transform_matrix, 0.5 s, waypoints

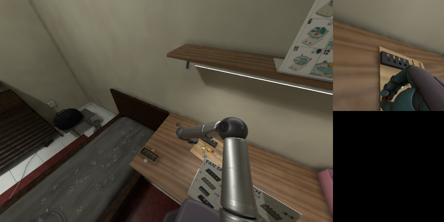R 534 286 81, 0 0 -100, 81 -58 0, 4, tips 15 37 124, 23 56 126, 6 56 126, -10 41 60, -22 41 54. Base. Camera 13 198 895, 62 38 -69, 52 -85 0
matrix: 0.585 0.811 -0.001 0.534 0.811 -0.585 0.003 0.286 0.002 -0.003 -1.000 0.081; gripper: 0.004; thumb: 0.015 0.037 0.124; index: 0.023 0.056 0.126; middle: 0.006 0.056 0.126; ring: -0.010 0.041 0.060; little: -0.022 0.041 0.054
base: 0.000 0.000 0.000

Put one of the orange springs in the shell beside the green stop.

matrix: -0.053 0.999 0.000 0.411 0.999 0.053 -0.003 0.452 -0.003 0.000 -1.000 0.084; gripper: 0.000; thumb: 0.016 0.044 0.122; index: 0.023 0.052 0.124; middle: 0.006 0.052 0.124; little: -0.021 0.040 0.055
